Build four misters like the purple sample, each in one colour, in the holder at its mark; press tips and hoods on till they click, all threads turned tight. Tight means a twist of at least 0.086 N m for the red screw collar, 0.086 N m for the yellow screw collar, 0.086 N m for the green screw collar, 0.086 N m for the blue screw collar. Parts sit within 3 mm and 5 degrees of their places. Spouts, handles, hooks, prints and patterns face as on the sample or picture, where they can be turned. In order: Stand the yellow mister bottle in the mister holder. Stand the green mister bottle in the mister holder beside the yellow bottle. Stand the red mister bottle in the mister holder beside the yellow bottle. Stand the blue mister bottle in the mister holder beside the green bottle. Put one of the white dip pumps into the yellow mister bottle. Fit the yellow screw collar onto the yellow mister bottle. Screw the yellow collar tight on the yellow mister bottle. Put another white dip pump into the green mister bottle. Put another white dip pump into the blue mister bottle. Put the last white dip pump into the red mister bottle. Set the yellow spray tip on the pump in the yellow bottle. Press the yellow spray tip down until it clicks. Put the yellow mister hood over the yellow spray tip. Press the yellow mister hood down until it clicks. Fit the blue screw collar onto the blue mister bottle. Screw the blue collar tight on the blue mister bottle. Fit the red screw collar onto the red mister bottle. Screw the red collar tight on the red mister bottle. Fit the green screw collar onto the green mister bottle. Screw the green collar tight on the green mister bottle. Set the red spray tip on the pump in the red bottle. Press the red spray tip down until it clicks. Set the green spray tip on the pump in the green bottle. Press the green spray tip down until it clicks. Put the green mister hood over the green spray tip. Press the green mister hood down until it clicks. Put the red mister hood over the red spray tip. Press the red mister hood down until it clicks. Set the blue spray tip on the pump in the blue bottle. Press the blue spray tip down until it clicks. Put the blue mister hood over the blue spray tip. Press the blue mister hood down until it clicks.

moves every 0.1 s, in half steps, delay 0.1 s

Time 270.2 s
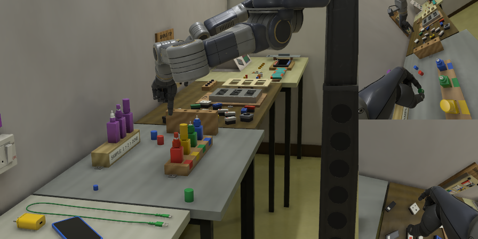C515 R503596777500600500431500572047t515504624i515589625m506543574r490540566l478539560e594516777 L498596659499600499512499401002t515465624i516440625m507456566r490459559l478460553e511541556

L577508536501496497500
L549524522
L524532509
L506522500
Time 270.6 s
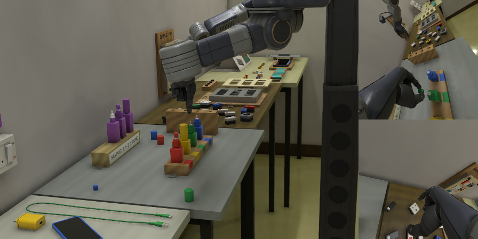C515 R503596777500600500431500572047t515504624i515589625m506543574r490540566l478539560e594516777 L512599666500600499514499401002t515465624i516440625m507456566r490459559l478460553e507542562

L501506497
hold
hold
hold
L501502497
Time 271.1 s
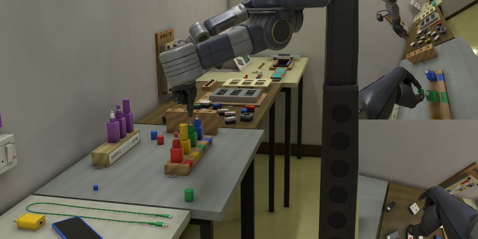C515 R503596777500600500431500572047t515504624i515589625m506543574r490540566l478539560e594516777 L512601666500600500514500401002t515465624i516440625m507456566r490459559l478460553e507544562

L501506496
L501512496
L501516497
L502518499
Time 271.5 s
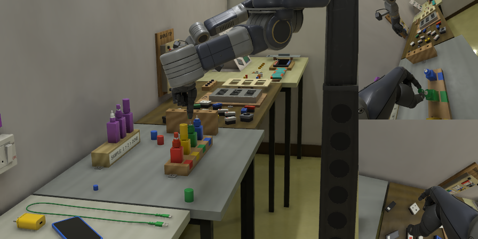C515 R503596777500600500431500572047t515504624i515589625m506543574r490540566l478539560e594516777 L512603665500600500514500401002t515465624i516440625m507456566r490459559l478460553e508545562

L502518499
L503514497
L503508497
hold
